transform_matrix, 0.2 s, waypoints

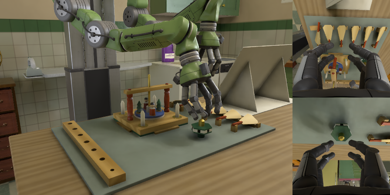R 655 58 91, 42 3 -91, -7 100 0, 37, tips 18 -26 147, 18 27 147, -18 26 146, -18 -26 147. L 477 227 173, 0 -7 -100, 100 0 0, 38, tips 18 27 147, 18 -27 147, -18 -27 147, -18 27 147. Base. Camera 1112 -437 309, -82 52 -25, 54 84 -1
right matrix: -0.904 -0.072 0.422 0.655 -0.064 0.997 0.031 0.058 -0.423 0.001 -0.906 0.091; gripper: 0.037; thumb: 0.018 -0.026 0.147; index: 0.018 0.027 0.147; middle: -0.018 0.026 0.146; ring: -0.018 -0.026 0.147
left matrix: -0.003 1.000 -0.001 0.477 0.998 0.003 -0.069 0.227 -0.069 -0.001 -0.998 0.173; gripper: 0.038; thumb: 0.018 0.027 0.147; index: 0.018 -0.027 0.147; middle: -0.018 -0.027 0.147; ring: -0.018 0.027 0.147
base: 0.000 0.000 0.000

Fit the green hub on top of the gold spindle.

right matrix: -0.904 -0.072 0.422 0.655 -0.064 0.997 0.032 0.058 -0.423 0.002 -0.906 0.085; middle: -0.018 0.027 0.146; ring: -0.018 -0.026 0.146
left matrix: -0.003 1.000 -0.002 0.478 0.998 0.003 -0.069 0.227 -0.069 -0.002 -0.998 0.173
